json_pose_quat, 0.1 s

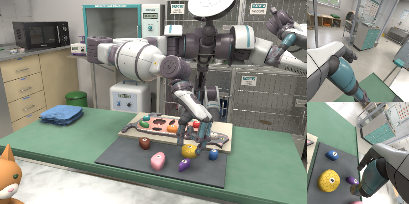R 872 -110 80, 25 -22 -95, 66 75 0, 31, tips 21 22 154, 22 93 155, 9 54 93. L 649 251 311, 61 -43 -66, -61 -79 -5, 119, tips 21 13 152, 30 -130 154, 6 -130 154. Camera 1588 -154 473, -94 -9 -33, -10 99 0
{"right": {"position": [0.872, -0.110, 0.080], "rotation": [0.155, 0.345, 0.924, -0.059], "gripper": 0.031, "thumb": [0.021, 0.022, 0.154], "index": [0.022, 0.093, 0.155], "middle": [0.009, 0.054, 0.093]}, "left": {"position": [0.649, 0.251, 0.311], "rotation": [0.111, 0.859, -0.303, 0.396], "gripper": 0.119, "thumb": [0.021, 0.013, 0.152], "index": [0.030, -0.130, 0.154], "middle": [0.006, -0.130, 0.154]}}

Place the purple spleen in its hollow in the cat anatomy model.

{"right": {"position": [0.890, -0.120, 0.074], "rotation": [0.170, 0.290, 0.941, -0.047], "thumb": [0.022, 0.022, 0.154], "middle": [0.009, 0.054, 0.092]}, "left": {"position": [0.650, 0.251, 0.311]}}
